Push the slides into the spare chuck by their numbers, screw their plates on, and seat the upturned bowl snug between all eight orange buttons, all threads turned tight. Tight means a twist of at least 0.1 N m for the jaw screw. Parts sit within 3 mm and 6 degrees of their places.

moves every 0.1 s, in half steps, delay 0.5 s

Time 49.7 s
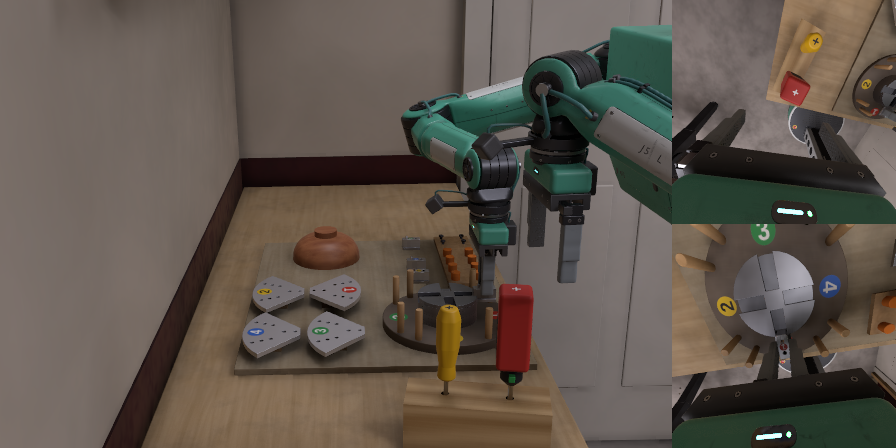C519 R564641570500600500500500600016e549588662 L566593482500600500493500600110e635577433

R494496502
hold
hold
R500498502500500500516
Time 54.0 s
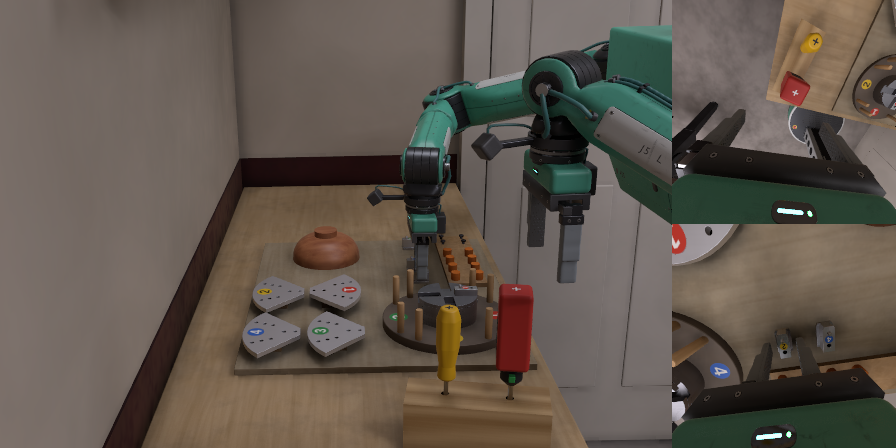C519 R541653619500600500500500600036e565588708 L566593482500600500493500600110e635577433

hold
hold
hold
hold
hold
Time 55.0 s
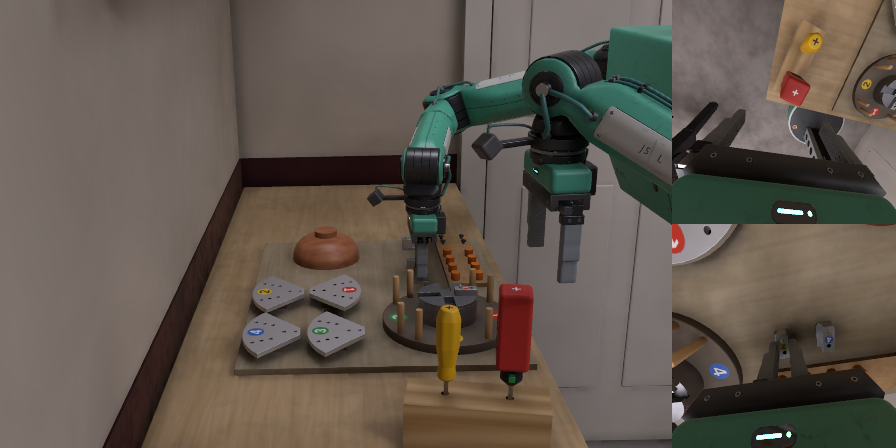C519 R541653619500600500500500600016e565588708 L566593482500600500493500600110e635577433

R510418419500564498500
R513442395500568498500
R512466381500568500500
R514482377500568500500
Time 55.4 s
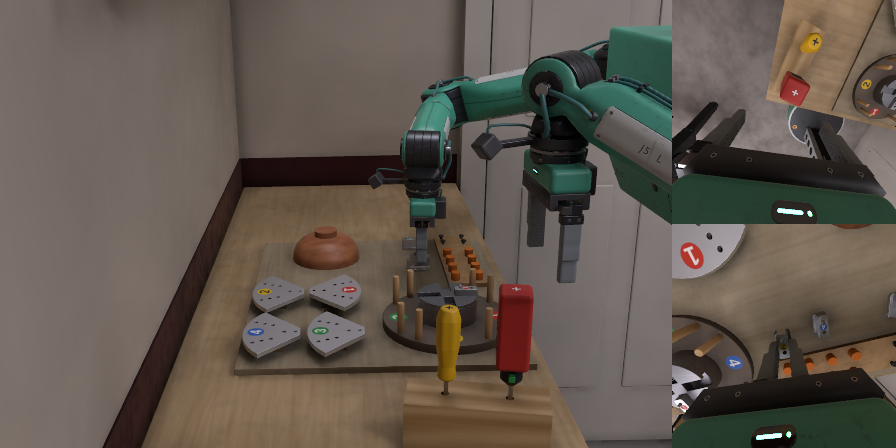C519 R541642617500600500514500599016e564585708 L566593482500600500493500600110e635577433

R514488379498568502500
R516496379498568502500
R516502379498568500500
R512516385498566500500
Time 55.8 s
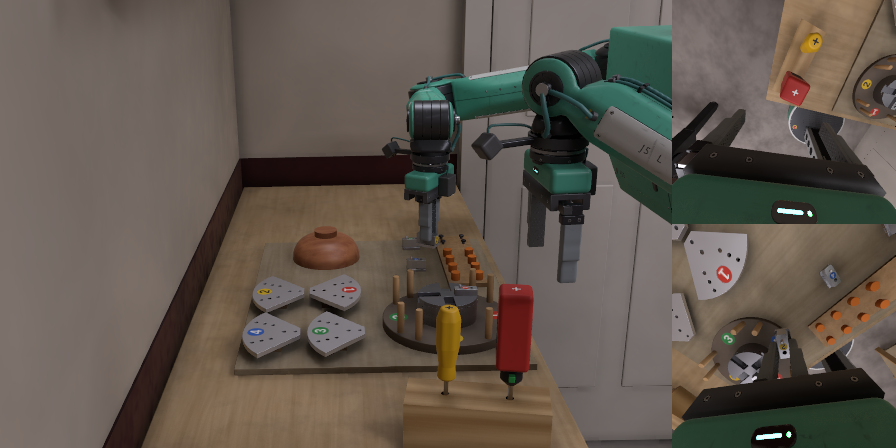C519 R543628601500600500554500584016e555581693 L566593482500600500493500600110e635577433

R511532397498562502500
R508550431498544502500
R506560468498524500500
R502550492498510500500
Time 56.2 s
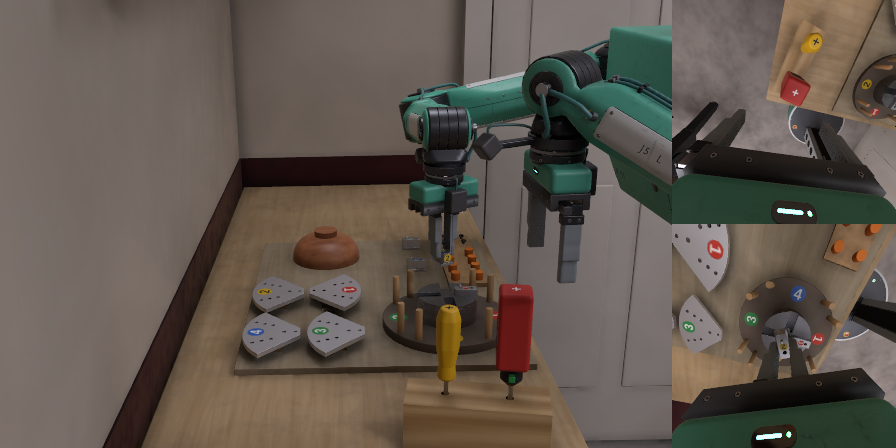C519 R545625574500600501589500546016e548583665 L566593482500600500493500600110e635577433

R500532502
R500516502
R502508502
hold
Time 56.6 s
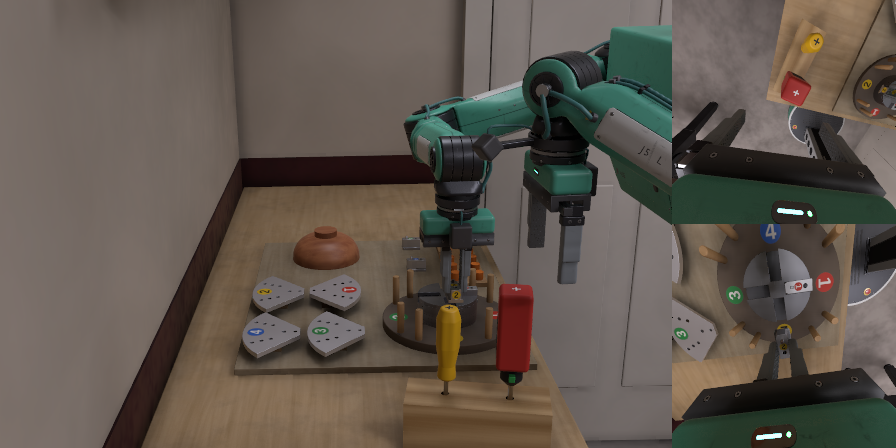C519 R548634550500600501600500503016e549587643 L566593481500600501493499600110e635577433

hold
hold
hold
hold
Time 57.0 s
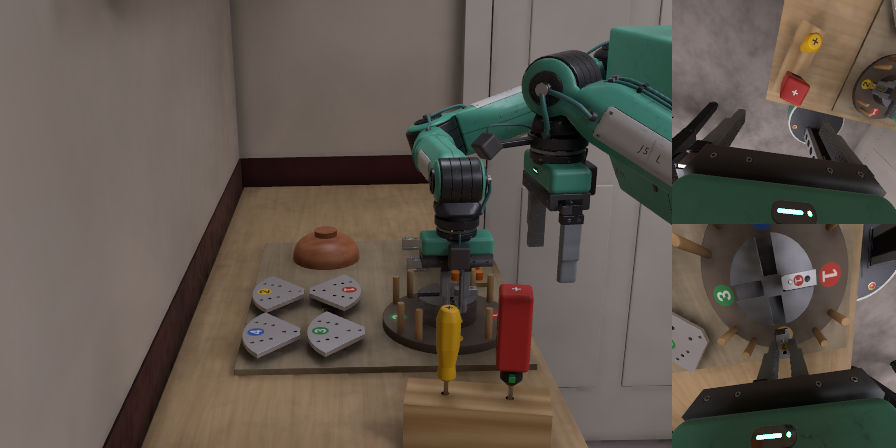C519 R548641550500600500600500500016e551591642 L566593482500600500493500600110e635577433

hold
R501498510500502500500
R501498518
R501498520
R501498518
hold
R502496504
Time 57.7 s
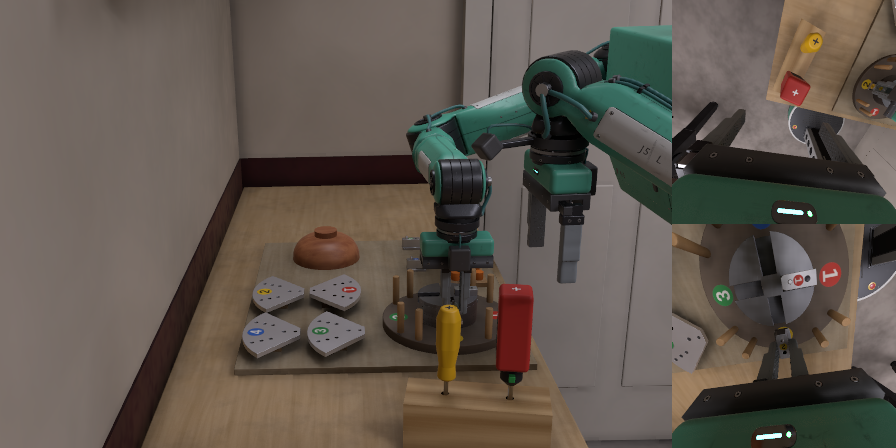C519 R548641550500600500600500500016e551592642 L566593482500600500493500600110e635577433

R502496502
hold
R502496504
R503496516
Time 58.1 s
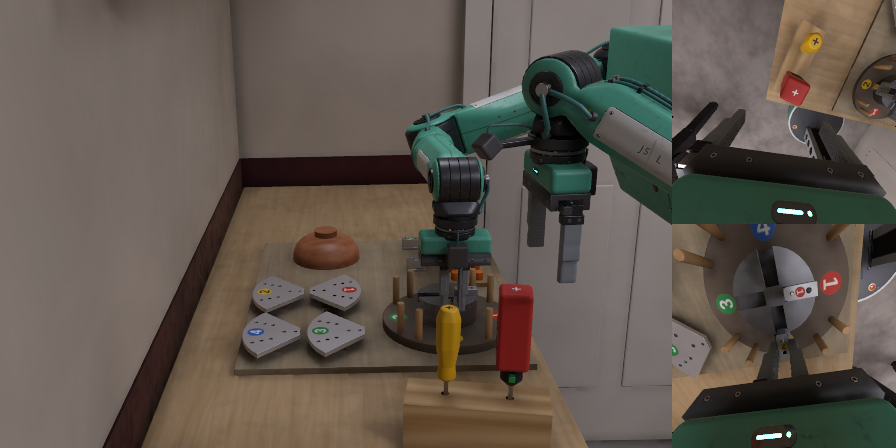C519 R547641553500600500600500499016e551592646 L566593482500600500493500600110e635577433

R501496528
R502496534
R502496532
R501496524
R503496516
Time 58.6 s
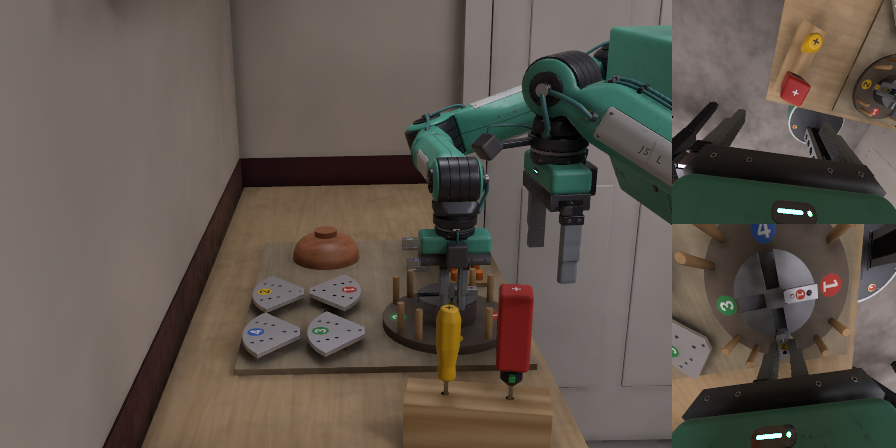C519 R547641554500600500600500499016e550592646 L566593482500600501493499600110e635577433

hold
R502496504
hold
hold
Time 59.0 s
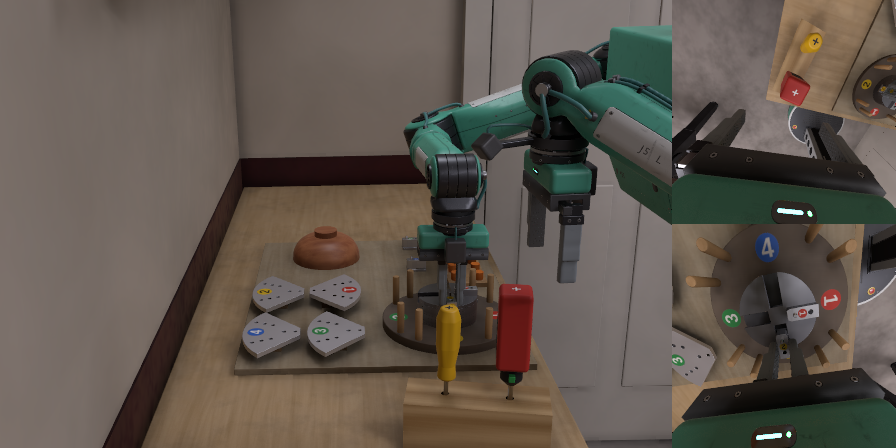C519 R547641560500600500600500499016e550592652 L566593482500600500493500600110e635577433

R502496504500500500516
hold
hold
hold
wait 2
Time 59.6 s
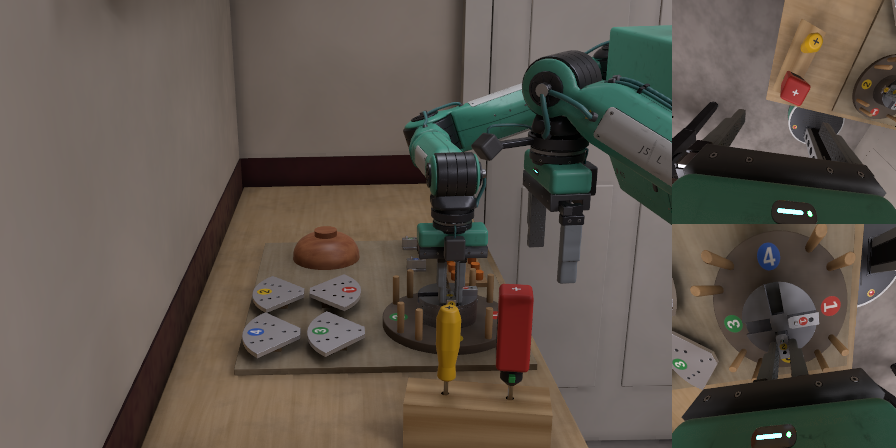C519 R548641561500600500600500499016e550592654 L566593482500600500493499600110e635577433

R502478502500500500504
R502458506500502500500
R499456528500508500500
R497464556500518500500
R497476590500534500500
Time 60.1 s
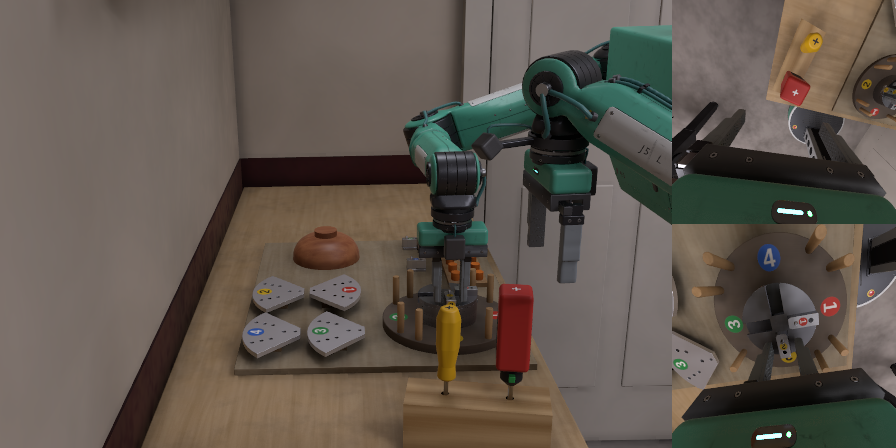C519 R548641562500600500600500499032e550592654 L566593482500600500493500600110e635577433

R494492616498550500500
R495504630500558500500e530520621
R495508632500560500500
R495510630500560500500
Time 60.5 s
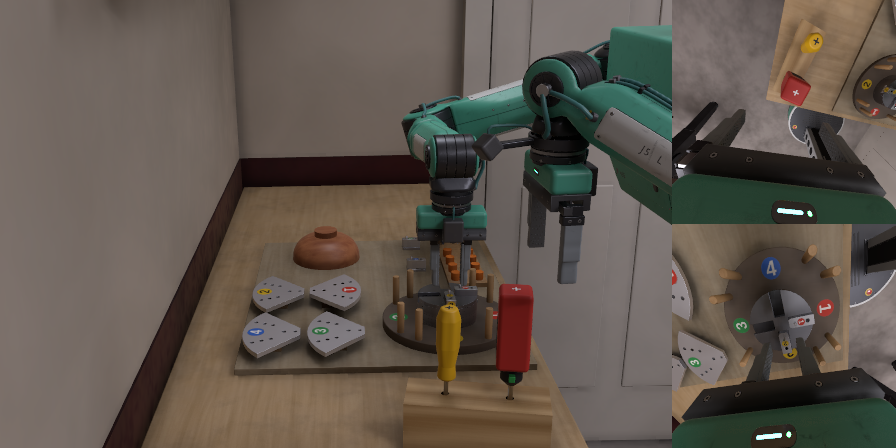C519 R547634566500600501600500495036e549589656 L566593481500600501493499600110e635577433

R493512631500560498500
R493512631500560498500
R495514632502560500500
R495514632502560500500
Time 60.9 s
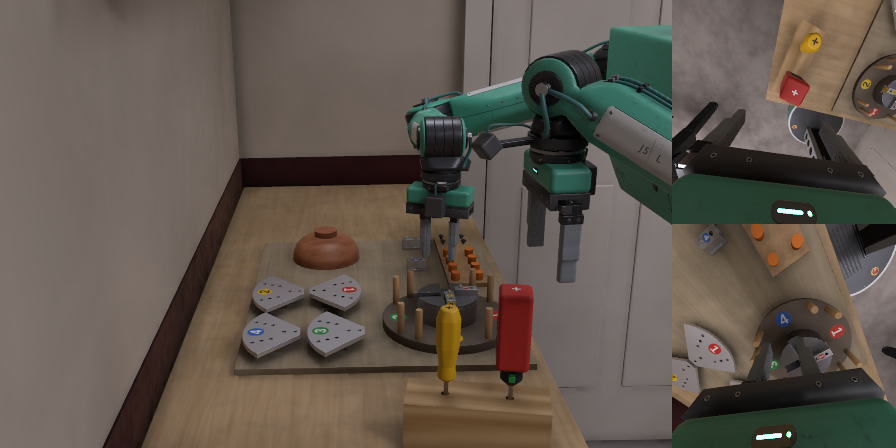C519 R546632588500600500593500463036e553590679 L566592482500600501493499600110e635577433

R493516631500560500500
R493518629500558500500
R494518624500556500500
R496520608500544500500
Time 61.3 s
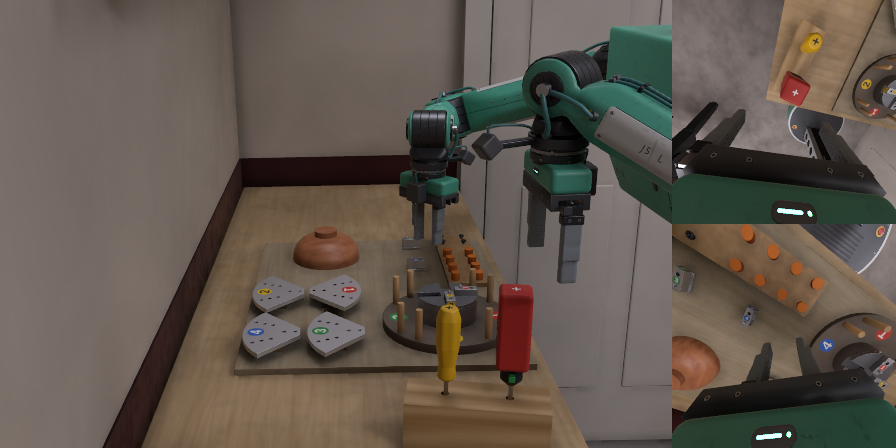C519 R544635620500600499562499421036e566592706 L566593482500600501493499600110e635577433

R496522586500530500500
R497524554502516500500
R499522526
R501516510
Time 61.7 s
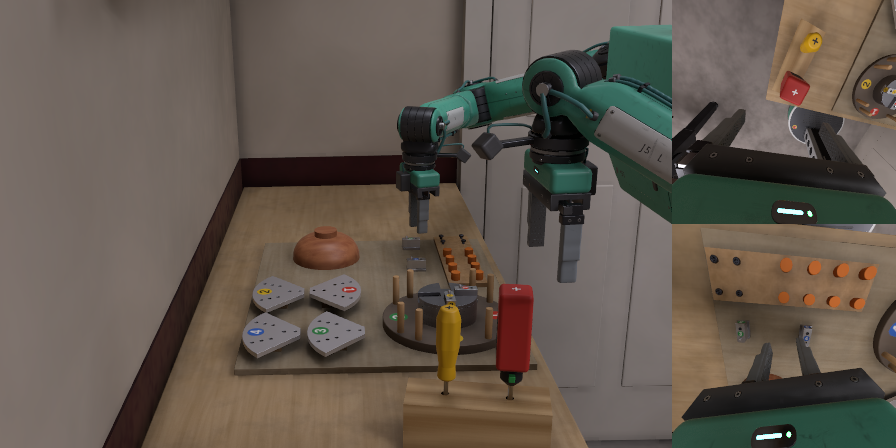C519 R542639649500600500520500402036e584589728 L566592482500600501493499600110e635577433

R500508502
R502502500
hold
hold
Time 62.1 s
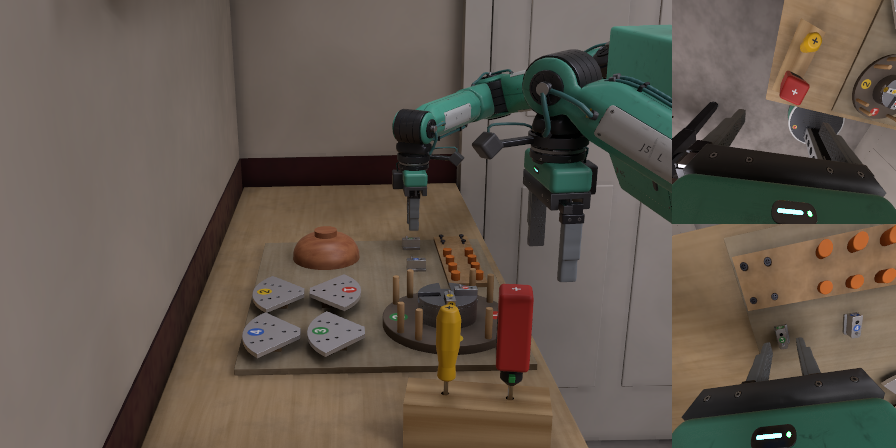C519 R541644665500600500500500400036e597586738 L566592482500600500493500600110e635577433

hold
hold
hold
R502500498
hold
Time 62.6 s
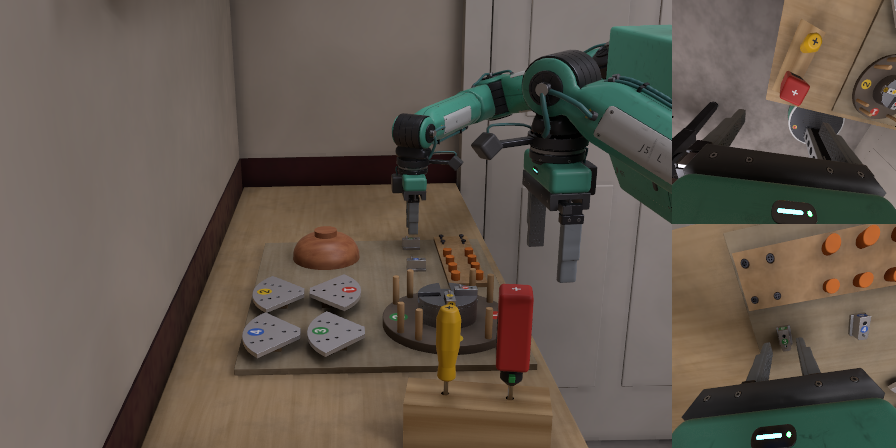C519 R541646666500600500501500400036e598586739 L566592482500600500493500600110e635577433

R502498500500502500500
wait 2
R502514500
R502528500
R502530500500502500500
R502524500
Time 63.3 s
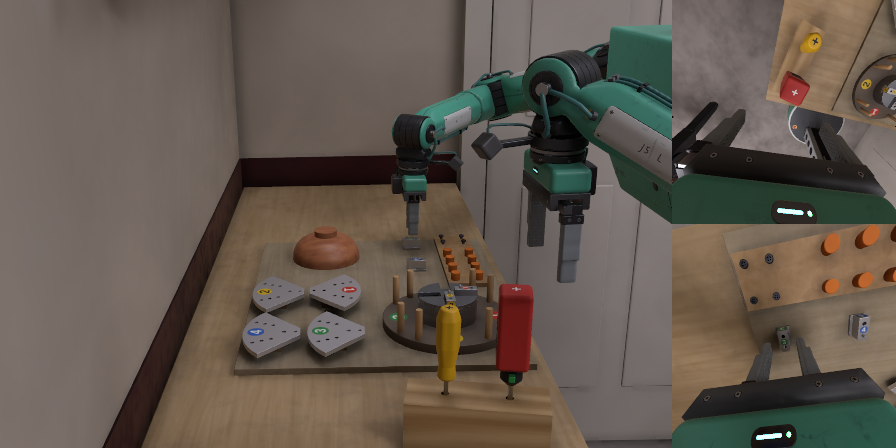C519 R541646665500600500500500400036e598587739 L566592482500600500493500600110e635577433

R502514502
hold
hold
hold
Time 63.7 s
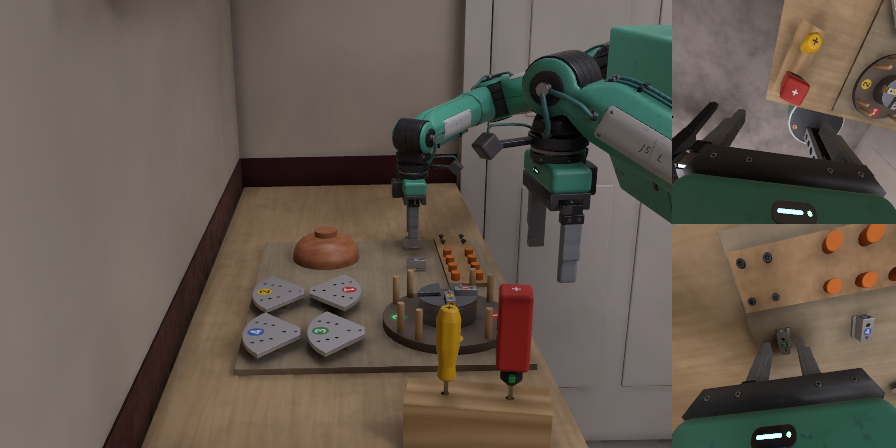C519 R541649665500600500500500400036e598588738 L566592482500600500493500600110e635577433

R502498500500500500464
hold
hold
hold
